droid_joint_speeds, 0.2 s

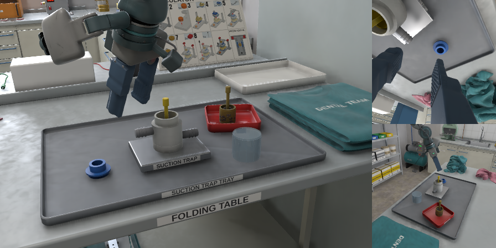R joints -21 44 90 -4 21 8, 695 248 153, 39 12 -91, -29 96 0, 50. Torso joints 323. Base. Camera 142 516 379, 73 -55 -40, -62 -79 -3

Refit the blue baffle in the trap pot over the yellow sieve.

[-0.15, 0.38, -0.22, 0.02, -0.33, -0.12, 0.44, 0.000, 0.000, 0.000, 0.00]
